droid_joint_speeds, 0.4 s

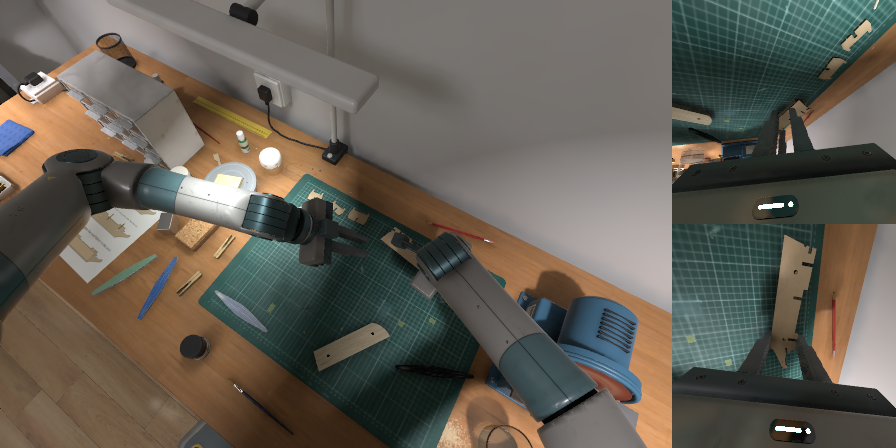R joints 77 10 -101 78 -121 68 -16, 719 14 40, 35 2 -94, 94 5 35, 47. L joints 46 51 -69 117 -140 50 -161, 625 170 81, 55 -42 -73, 71 69 14, 20. Torso joints 730. Base. Camera 385 -7 763, 31 34 -89, 71 -70 -2

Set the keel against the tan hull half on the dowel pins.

[0.01, -0.09, 0.08, -0.31, 0.36, 0.07, -0.36, 0.71, 0.00, 0.00, 0.00, 0.00, 0.00, 0.00, 0.00, 0.84, 0.000, 0.000, 0.000, 0.000]
